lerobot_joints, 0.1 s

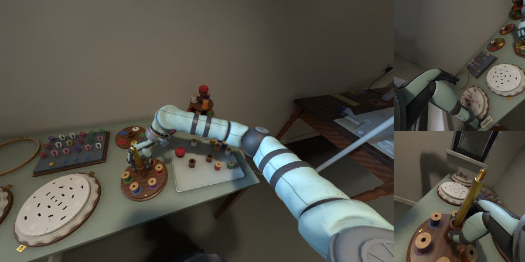R joints 79 35 -58 85 123 -74 9, 490 44 85, -40 12 -91, 26 97 1, 22, tips 13 21 104, 21 56 105, 5 55 105. L joints -35 86 90 121 136 -110 59, 349 439 339, -1 0 -100, -100 0 1, 81, tips 13 10 103, 18 -89 104, 3 -90 105. Torso joints 147. Base. Head -20 31. Camera 212 -29 519, 64 -29 -71, -33 -94 9
{"right_j1.pos": 79.0, "right_j2.pos": 35.0, "right_j3.pos": -58.3, "right_j4.pos": 85.2, "right_j5.pos": 122.9, "right_j6.pos": -73.7, "right_j7.pos": 8.9, "right_grip.pos": 27, "right_thumb_x.pos": 13.5, "right_thumb_y.pos": 21.2, "right_thumb_z.pos": 104.0, "right_index_x.pos": 20.5, "right_index_y.pos": 55.9, "right_index_z.pos": 105.4, "right_middle_x.pos": 5.5, "right_middle_y.pos": 55.2, "right_middle_z.pos": 105.2, "left_j1.pos": -34.6, "left_j2.pos": 85.7, "left_j3.pos": 89.7, "left_j4.pos": 120.9, "left_j5.pos": 136.4, "left_j6.pos": -110.2, "left_j7.pos": 58.8, "left_grip.pos": 100, "left_thumb_x.pos": 12.7, "left_thumb_y.pos": 10.3, "left_thumb_z.pos": 103.3, "left_index_x.pos": 17.8, "left_index_y.pos": -89.0, "left_index_z.pos": 104.3, "left_middle_x.pos": 3.4, "left_middle_y.pos": -89.5, "left_middle_z.pos": 105.2, "t1.pos": 147.4, "forward.pos": 0.0, "left.pos": 0.0, "turn_left.pos": 0.0, "pan.pos": -19.8, "tilt.pos": 31.3}

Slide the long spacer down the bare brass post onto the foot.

{"right_j1.pos": 77.3, "right_j2.pos": 34.1, "right_j3.pos": -58.6, "right_j4.pos": 84.1, "right_j5.pos": 121.3, "right_j6.pos": -72.7, "right_j7.pos": 7.1, "right_grip.pos": 10, "right_thumb_x.pos": 13.5, "right_thumb_y.pos": 25.2, "right_thumb_z.pos": 103.0, "right_index_x.pos": 19.5, "right_index_y.pos": 53.9, "right_index_z.pos": 104.4, "right_middle_x.pos": 5.5, "right_middle_y.pos": 53.2, "right_middle_z.pos": 104.2, "left_j1.pos": -34.6, "left_j2.pos": 85.6, "left_j3.pos": 89.6, "left_j4.pos": 120.9, "left_j5.pos": 136.4, "left_j6.pos": -110.2, "left_j7.pos": 58.8, "left_grip.pos": 100, "left_thumb_x.pos": 12.7, "left_thumb_y.pos": 10.3, "left_thumb_z.pos": 103.3, "left_index_x.pos": 17.8, "left_index_y.pos": -89.0, "left_index_z.pos": 104.3, "left_middle_x.pos": 3.4, "left_middle_y.pos": -89.5, "left_middle_z.pos": 105.2, "t1.pos": 147.5, "forward.pos": 0.0, "left.pos": -0.1, "turn_left.pos": 0.0, "pan.pos": -19.8, "tilt.pos": 31.3}
